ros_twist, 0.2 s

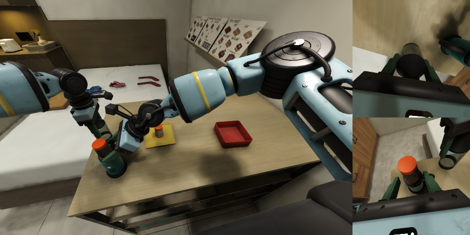R 448 149 130, -1 78 -62, 100 1 -1, 61. L 591 227 103, 0 0 -100, -100 -9 0, 62. Base. Camera 191 -18 470, 72 -16 -67, -22 -98 0

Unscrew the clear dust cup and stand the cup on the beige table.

right_twist: {linear: {x: -0.002, y: 0.093, z: 0.043}, angular: {x: -0.52, y: 0.01, z: 0.00}}
right_gripper: {position: 0.058}
left_twist: {linear: {x: 0.010, y: 0.005, z: -0.111}, angular: {x: 0.00, y: 0.00, z: 0.00}}
left_gripper: {position: 0.047}
cmd_vel: {linear: {x: 0.000, y: 0.000}, angular: {z: 0.00}}
